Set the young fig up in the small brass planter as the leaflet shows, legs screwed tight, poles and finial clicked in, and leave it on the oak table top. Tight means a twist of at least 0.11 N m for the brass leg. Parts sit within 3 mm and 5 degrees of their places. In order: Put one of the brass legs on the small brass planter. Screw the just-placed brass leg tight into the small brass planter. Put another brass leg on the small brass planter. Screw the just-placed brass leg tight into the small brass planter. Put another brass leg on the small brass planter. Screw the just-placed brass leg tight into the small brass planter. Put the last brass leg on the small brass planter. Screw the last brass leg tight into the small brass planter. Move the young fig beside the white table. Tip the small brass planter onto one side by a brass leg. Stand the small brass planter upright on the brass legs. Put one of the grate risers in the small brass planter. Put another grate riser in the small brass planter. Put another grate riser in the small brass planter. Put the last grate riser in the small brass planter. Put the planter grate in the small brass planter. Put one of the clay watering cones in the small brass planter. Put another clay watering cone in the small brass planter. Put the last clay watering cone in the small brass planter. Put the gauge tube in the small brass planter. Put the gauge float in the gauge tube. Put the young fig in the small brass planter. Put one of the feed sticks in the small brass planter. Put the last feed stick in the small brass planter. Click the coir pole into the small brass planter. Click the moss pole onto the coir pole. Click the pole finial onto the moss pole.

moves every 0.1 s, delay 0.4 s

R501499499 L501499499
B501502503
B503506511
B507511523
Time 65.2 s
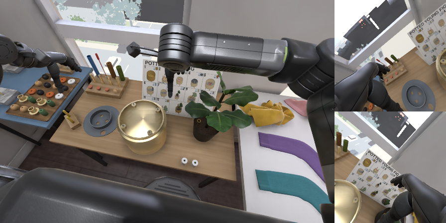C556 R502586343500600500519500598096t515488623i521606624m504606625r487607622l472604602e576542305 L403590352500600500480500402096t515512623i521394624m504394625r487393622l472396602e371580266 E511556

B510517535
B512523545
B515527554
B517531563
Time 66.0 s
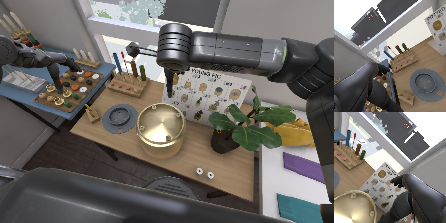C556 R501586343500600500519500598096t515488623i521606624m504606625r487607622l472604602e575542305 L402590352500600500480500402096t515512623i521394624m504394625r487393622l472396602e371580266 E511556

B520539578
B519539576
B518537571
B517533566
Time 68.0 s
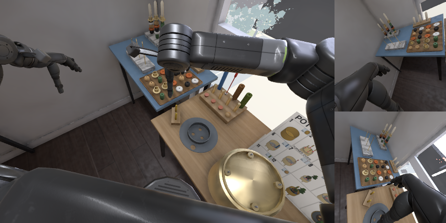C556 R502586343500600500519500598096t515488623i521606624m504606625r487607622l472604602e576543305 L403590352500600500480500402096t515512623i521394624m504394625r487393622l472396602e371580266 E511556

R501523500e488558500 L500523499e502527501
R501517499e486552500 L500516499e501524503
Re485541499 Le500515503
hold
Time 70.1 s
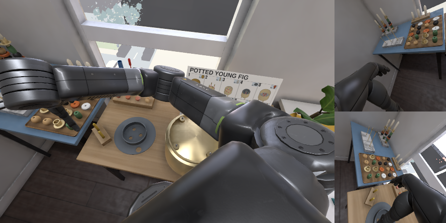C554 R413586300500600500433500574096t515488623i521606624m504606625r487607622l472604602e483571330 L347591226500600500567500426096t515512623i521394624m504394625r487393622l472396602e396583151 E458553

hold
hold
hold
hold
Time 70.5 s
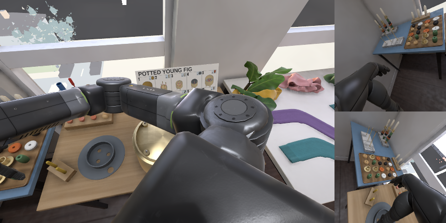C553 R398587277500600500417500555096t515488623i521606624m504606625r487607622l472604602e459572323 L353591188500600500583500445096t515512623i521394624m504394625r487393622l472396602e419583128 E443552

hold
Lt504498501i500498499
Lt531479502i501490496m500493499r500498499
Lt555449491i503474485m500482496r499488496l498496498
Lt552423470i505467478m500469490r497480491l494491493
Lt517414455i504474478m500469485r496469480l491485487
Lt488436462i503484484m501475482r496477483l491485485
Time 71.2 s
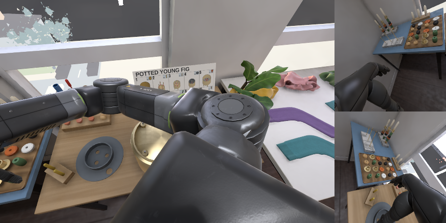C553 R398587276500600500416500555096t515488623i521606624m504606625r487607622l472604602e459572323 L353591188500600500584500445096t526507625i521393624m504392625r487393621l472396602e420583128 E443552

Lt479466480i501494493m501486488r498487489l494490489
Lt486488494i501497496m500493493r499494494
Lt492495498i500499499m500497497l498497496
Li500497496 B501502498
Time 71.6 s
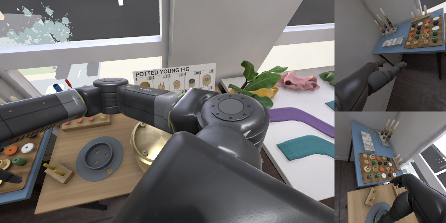C553 R398587276500600500416500555096t515488623i521606624m504606625r487607622l472604602e459572323 L353591188500600500584500445045t577419587i526361603m504358612r484364606l465386595e420583128 E443552

B503508492
Lt499499499i500499498 B505516482
Li500499499 B509525471
Li500499499 B513534462
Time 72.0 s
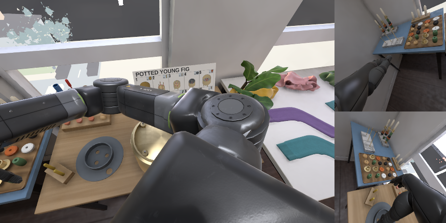C553 R398587276500600500416500555096t515488623i521606624m504606625r487607622l472604602e458572323 L353591188500600500584500445030t557397576i526358599m504347602r482355598l461380589e420583127 E443552

B515541455
Li501499498 B518547448
B520551443
Li500498497 B521553440
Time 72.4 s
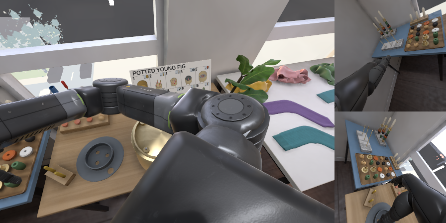C553 R398586276500600500416500555096t515488623i521606624m504606625r487607622l472604602e457571322 L352591187500600500584500445029t556396575i526358600m504346602r482355597l461380589e419583127 E443552

Li500499499 B521554439
Li500499499 B521553440
Li500499499 B520551442
Li500499498 B519548447
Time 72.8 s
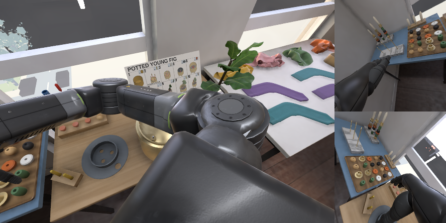C553 R398587276500600500416500555096t515488623i521606624m504606625r487607622l472604602e458572323 L353591187500600500584500445028t556396575i527360601m504346602r482355597l461380589e420583128 E443552

Li500498497 B517543452
B514536459
B510528468
B507521477
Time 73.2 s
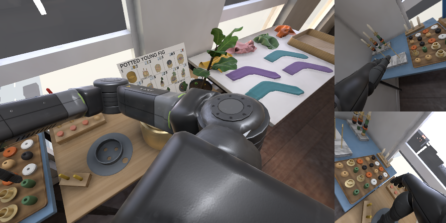C553 R398587277500600500416500555096t515488623i521606624m504606625r487607622l472604602e459572325 L353591188500600500584500445029t556396575i526359600m504346602r482355597l461380589e425583128 E443552

B504512487
hold
hold
hold
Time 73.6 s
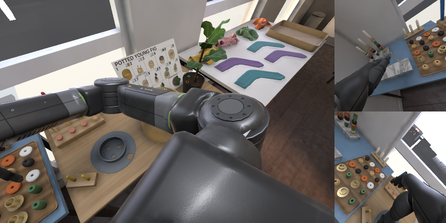C553 R399587277500600500416500555096t515488623i521606624m504606625r487607622l472604602e460572324 L354591188500600500583500445028t556396575i526360601m504346602r482355597l461380589e421583128 E443552

hold
hold
hold
hold
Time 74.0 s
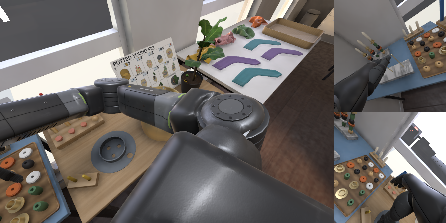C553 R398587277500600500416500555096t515488623i521606624m504606625r487607622l472604602e459572323 L353591188500600500584500445028t556396575i526360601m504346602r482355597l461380589e420583127 E443552

hold
E501499
R501499500 E516496
E541492
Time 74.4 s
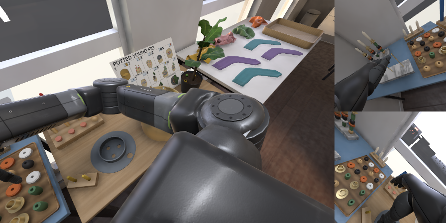C553 R398587276500600500416500555096t515488623i521606624m504606625r487607622l472604602e459572323 L353591188500600500584500445028t556396575i526360601m504346602r482355597l461380589e420583128 E443552

E565487
E572486
E556489
hold
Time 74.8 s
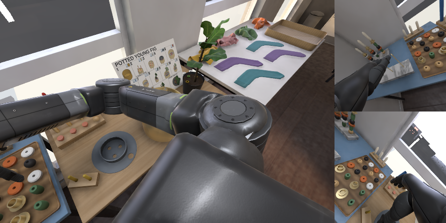C552 R401587282500600500420500560096t515488623i521606624m504606625r487607622l472604602e464572325 L351591196500600500580500440028t556396575i526360601m504346602r482355597l461380589e414583132 E446551

L501499500
hold
hold
hold
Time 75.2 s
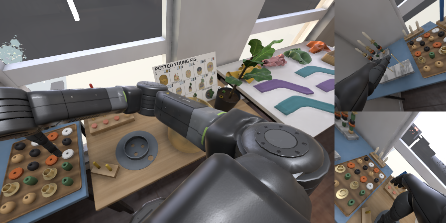C550 R416588302500600500437500577096t515488623i521606624m504606625r487607622l472604602e488573329 L347592231500600500563500423028t556396575i526360601m504346602r482355597l461380589e393584154 E460548

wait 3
Ri501500500r500487501l500497502
Ri502500500m501500500r500460494l502476507
Ri502500500m502500500r502440468l506444494
Rm502500500r503452451l507441464
Rr502479456l504465454
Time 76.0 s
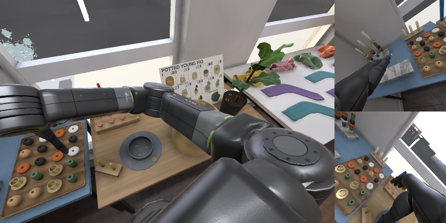C550 R418588305500600500439500579096t515488623i521606624m504606625r487606622l472604602e491573329 L347592235500600500561500421028t556396575i526360601m504346602r482355597l461380589e391584157 E462548

Rr501496477l501494469
Rl500501487
Rt500501500i500497501m500499500r500500497
R502499503t500506501i500490501m500493500
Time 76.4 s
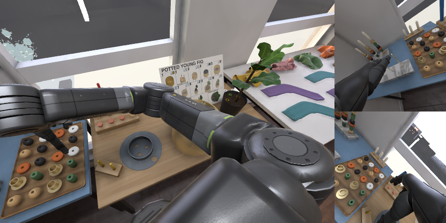C550 R418588305500600500439500579096t515488623i523606624m506606625r490541581l479539582e491573329 L347592235500600500561500421028t556396575i526360601m504346602r482355597l461380589e391584157 E462548

R503499508500501500500t500511501i500486501m500488500e504494505
R507504520500505500500t500515501i501488500m500488500e512487514
R510510534500510500500t500512500i501489500m500488500e521480521
R514517547500514500500t500512500i500489500m500488500e528475525
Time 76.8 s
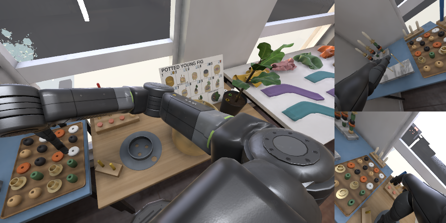C550 R418588305500600500439500579096t515488623i523605625m506606625r490540567l478539561e491573329 L347592235500600500561500421028t556396575i526360601m504346602r482355597l461380589e391584157 E462548

R516520554500517501500t500513500i500489500m500488500e530480522
R517522556499518501500t500513500i500489500m500488500e527495515
R517522556499518501500t500510500i500493500m500488500e524505510
R517524556500519501500t500508500i500494500m500495500e521509507
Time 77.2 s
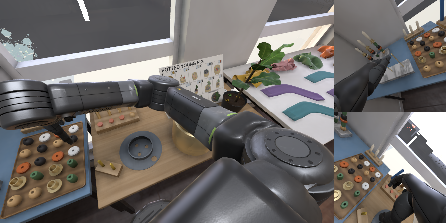C550 R421591315501600500447500585067t515505624i524586626m506589625r490540566l479539560e499565337 L347592235500600500561500421028t556396575i526360601m504346602r482355597l461380589e391584157 E462548

R517524555501520501500t500502500i500496500m500495500
R517524555501521500500t500503500
R518524556500522500500t500503499i500497499m500496499r500500499l500501499
R517524556500522500500t499500500i500499500m500499500r501500500
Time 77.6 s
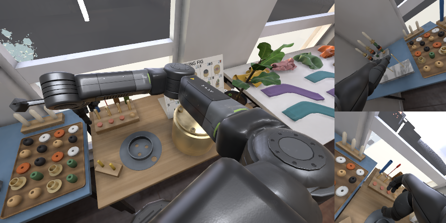C550 R427599335500600499467501594041t515518624i524574626m506575625r490540566l479539560e508564341 L346592235500600500561500421028t556396575i526360601m504346602r482355597l461380589e390584157 E462548

R517525556501523500500t500501500r500500501
R516525554501523500500t500500501i500501500r500500501e491503496
R515526554501523500500
R513527549501521500500
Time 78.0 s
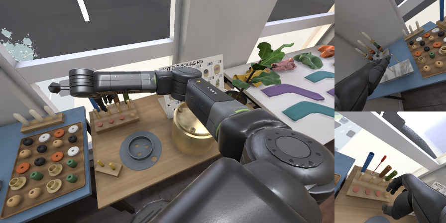C550 R434611361499600499501501600031t515524624i524569625m506570625r490540566l478539559e514569342 L346592235500600500561500421028t556396575i526360601m504346602r482355597l461380589e390584157 E462548

R510530542501518500500
R506528528501511500500t500500499
R503522512
R501512502
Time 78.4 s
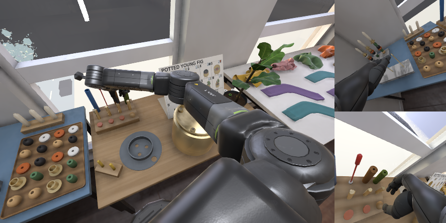C550 R440622384500600500533500594031t515523625i524570625m506570625r490540567l478539559e508571340 L346592235500600500561500421028t556396575i526360601m504346602r482355597l461380589e390584156 E462548

hold
R500500499
hold
hold
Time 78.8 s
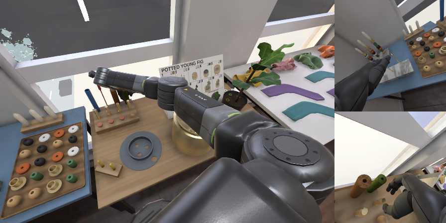C550 R443633394500600500545500589031t515524624i524570625m506570625r490540567l478539559e502574336 L346592235500600500561500421028t556396575i526360601m504346602r482355597l461380589e391584156 E462548

hold
hold
R502498500
hold
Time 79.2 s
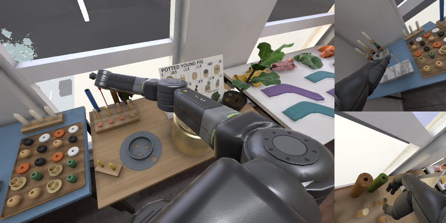C550 R443634394500600500545499589031t515524624i524570625m506570625r490540567l478539559e502574336 L346592235500600500561500421028t556396575i526360601m504346602r482355597l461380589e390584156 E462548

hold
R501498499
R501498499500501500500
hold
R501501500t500503500i500497500m500496500 L503498501
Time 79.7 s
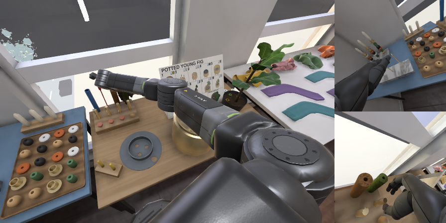C550 R443634394500600501545499589031t515524624i524570625m506570625r490540567l478539559e502574336 L346592235500600500561500421028t556396575i526360601m504346602r482355597l461380589e390584156 E462548

R501508499499500501500t500508500i500491500m500490500 L508496504500501500500
R501514498t500511500i500489500m500489500 L517494510500503500500
R502516498499500502500t500504500i499498500m500498499r500500499 L533494519501509501500
R502514499t500498500i500499500m500499500 L546495528502515501500
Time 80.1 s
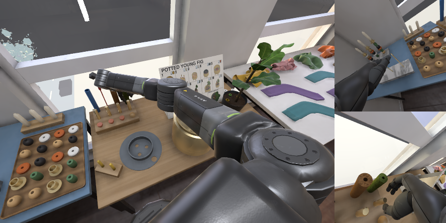C550 R443634394500600501546499589030t515524624i524569625m506569625r490540567l478539559e502574336 L347592235500600500561500421028t556396575i526360601m504346602r482355597l461380589e390584157 E462548

R502508499t500501499i500498499m500498499 L554497533503519501500
Rt502516495i499490497m500491497r500500498l501500499 L556499535503520501500
Rt503527490i498486495m499486494r500500497l501500497 L557502536503520501500
Rt504530487i497484494m499486493r500500497 L558504537503520500500e489505524
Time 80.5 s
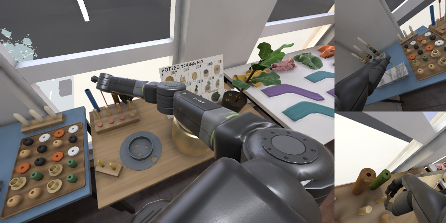C550 R443640393498600499546502589016t515531624i523562625m506562625r490540566l478539559e502577334 L359591243499600501551501414028t556396575i526360601m504346602r482355597l461380589e389584158 E462548

Rr500500497l500500498 L558505537503520500500e491513533
R501496501t503527488r500500497l500500498 L557506537503520500500e493520541
R501488500t502525489m500487494r500500497l501501498 L557508538503520499500e497524546
R502479500500498500500t502523491i497485495m500489495r500500497l501501498 L557510538503520499500e501526550
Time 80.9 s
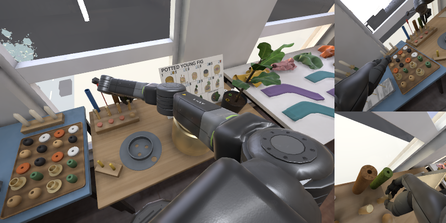C550 R443641393498600499546502589008t515535623i524560625m505557624r490540563l479540557e501577334 L382592258498600505524505403028t556396575i526360601m504346602r482355597l461380589e385583164 E462548

R504470499500491500500t502520492i498486495m500490495r500501497l500501498 L557510537504520499500e506525551
R510467496500482500500t501518493i498487495l500500498e537488521 L556511536503520499500e509524550
R519467493500472500500t501516494i498489495m501492496l500500498 L550511532503518499500e512520544
R526468491499465500500t501514495i497490496m501493497r499501499l500501498 L546510530503516500500
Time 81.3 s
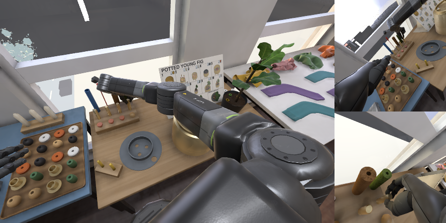C550 R443638393498600499546501589008t515535623i524560625m505557624r490540560l479540554e502577334 L402595271501600508500508400028t556396575i526360601m504346602r482355597l461380589e383590178 E462548

R534470487499459500500r499501499 L546512530503516500500
R539468483499453500500i498490497m500494497 L550513533503518499500
R544469480500449500500m500493497r500501499e584479501 L553515535503519498500
R545470479500448500500t501516494i498489496 L553515535503519498500
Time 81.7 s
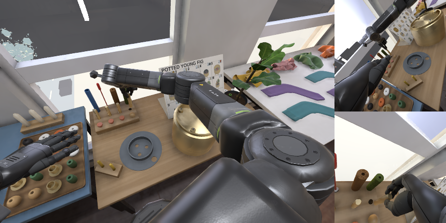C550 R448625391499600500517501599008t515535623i524560625m506557624r490541557l479541552e517572342 L424600285504599511473512405028t556396575i526360601m504346602r482355597l461380589e386599198 E462548

R545472479500450500500 L552515534503519498500
R542474480500453500500 L549514531503518498500
R540475481499454500500 L547514530503517498500
R539476481499455500500 L545514529502516498500
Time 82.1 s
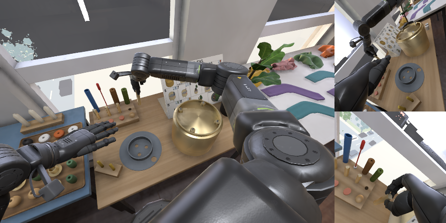C550 R466611383501600499444501583009t515535623i524560625m506558625r490542556l478542551e557563345 L447607302509599513446515417028t556396575i526360601m504346602r482355597l461380589e396605220 E462548

R540476481499455501500 L546514530502516498500e531500535
R543476479499452501500 L550514532502517498500e536498537
R545475478499450501500 L553514533503518497500e533489540
R545475478499448501500 L554514533502519497500e524473544
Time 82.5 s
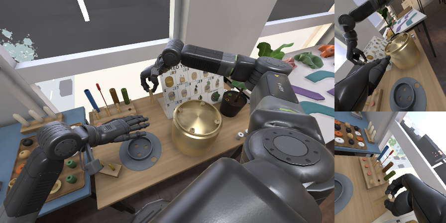C550 R483602375502600500405502531009t515534623i524560625m506558625r490542556l478542551e576557338 L467613315514598512427519434028t556396575i526360601m504346602r482355597l461380589e406606236 E462548

R542478479499448500500 L550514531502518497500e520464544
R536484482499450500500 L539513525502511498500e518468535
R530492485499454500500 L526513516501504498500e514479522
R518501490499467500500 L513515508501501499500e506488511
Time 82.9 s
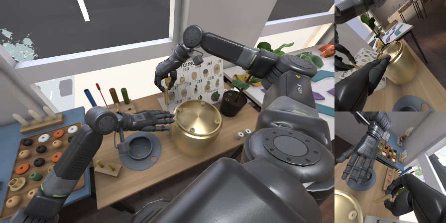C550 R499593367501600501404501471009t515534623i524560625m506558625r490542556l478542551e583554334 L487619327519598510415522453028t556396575i526360601m504346602r482355597l461380589e417604248 E462548

R507507495499481499500 L503516502e500494504
R502507498499491499500 L499510499e499498501
hold
L499499499
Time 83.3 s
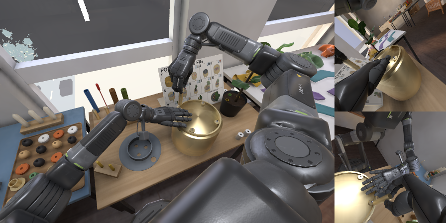C550 R514589360499600501447501415009t515534623i524560625m506558625r490542556l478542551e581554335 L502626336522597508409524466028t556396575i526360601m504346602r482355597l461380589e424590263 E462548

hold
R499498498
hold
hold
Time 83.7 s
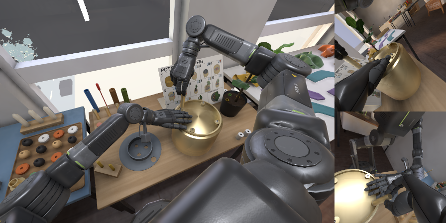C550 R515591360500600500454500411009t515534623i524560625m506558625r490542556l478542551e580554336 L502629336522597509409524466028t556396575i526360601m504346602r482355597l461380589e424590263 E462548

L500498498
L500497498
hold
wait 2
L499501498
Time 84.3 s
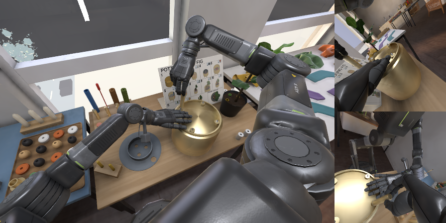C550 R514591360500600500454500411009t515534623i524560625m506558625r490542556l478542551e580554336 L502628336523597509409524466028t556396575i526360601m504346602r482355597l461380589e423590263 E462548

L499503498
L500506499
L500506499
L500506498
L500506498
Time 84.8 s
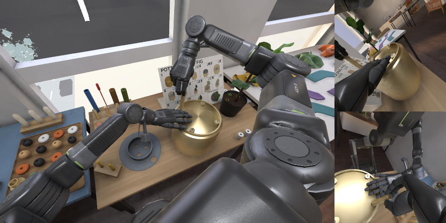C550 R514591360500600500454500411009t515534623i524560625m506558625r490542556l478542551e580554336 L502629336523597509409524466028t556396575i526360601m504346602r482355597l461380589e423590263 E462548

L500506499
L499507499i501497496l500498497
L499507499i501497496l499498497
Ll499498497
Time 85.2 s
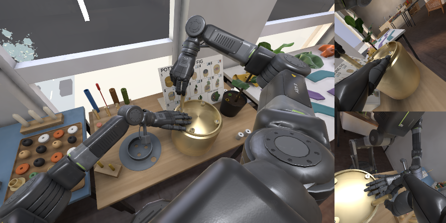C550 R514591360500600500454500411009t515534623i524560625m506558625r490542556l478542551e580554336 L502631336523597509409524466029t556396575i526359601m504346602r482355597l461380589e424592262 E462548

L499506498i501498496l499498497
L499507498i501498496m500501501
Lt499500501i501498496l499499497
L499506499i501499496l499499497
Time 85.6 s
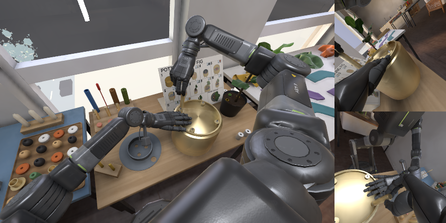C550 R514591360500600500454500411009t515534623i524560625m506558625r490542556l478542551e580554336 L503633336524597510409526466029t556396574i526358599m504346601r482355597l461378586e425593262 E462548

Lm500502502l499499497
Li501500497m500503503r500499499l499500498
Li500501501l498499496
R500500500 L499505499i500499501r500501501l498499496
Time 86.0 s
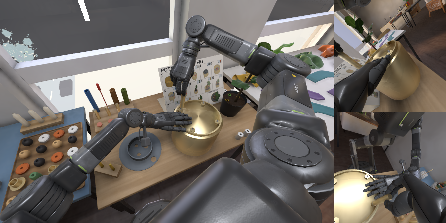C550 R515591360500600500454500411009t515534623i524560625m506558625r490542556l478542551e580554336 L503633336525596510410527467030t557396574i526356597m504345600r482355597l461376585e425593262 E462548

R499503500499500501500 L499506499r500500499l498498495
R498508500497500503500 L499507499i500501502r500501500l499498495
R498510500 L499507499r500501501l499498495
R499509500499502501500t502515495m499492496r500501500 Li499502503m501503505l499498495
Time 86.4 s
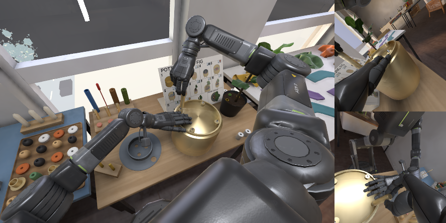C550 R515591360500600500454500411009t515534623i524560625m506558625r490542556l478542551e580554336 L503633336525596510410527467031t557396574i527356595m504345600r482354596l460375583e425593262 E462548

R499505499500511500500 L499507499t497500501i499503503m501504505l499498495
R500501499500524500500 L499507499m501506508r500503503l499498495
R500500499501539500500 L499507499t496499501m501505506r500503504l499498495
R500500498501550500500t502517494i498489496 L499508499m502506507r500503504l499499495
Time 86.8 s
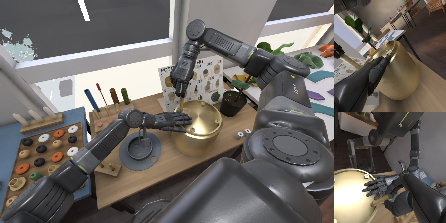C550 R514595360497600498454497412009t515534623i524560625m506558625r490542556l478542551e581556336 L503634336525596511410527467032t557397574i527355594m504344598r482353595l459374580e425594261 E462548

R500500498500556500500 Lm502507508r501504505
R500500498500557501500t502518494 L498508499t495498500i500503504m501507509l501503504
R500500498500552501500 L498509499i500503504m501508509l501504507
R499500498500546501500 Lt496498499i500503505
